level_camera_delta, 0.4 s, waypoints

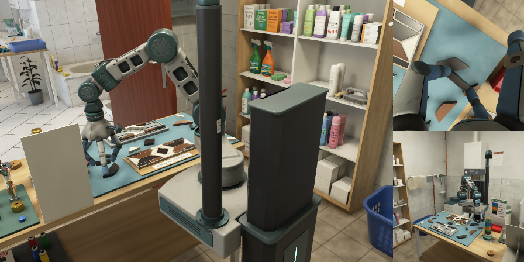R -363 588 1052, 1 100 -3, -94 0 -35, 48, tips 0 -34 157, 115 0 145, 0 33 157, -119 0 142. Base. Camera 1510, -1 42 91, 100 3 0

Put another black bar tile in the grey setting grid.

R470500663500484500485t500502499i500500500m500497499r500500500 B500500500
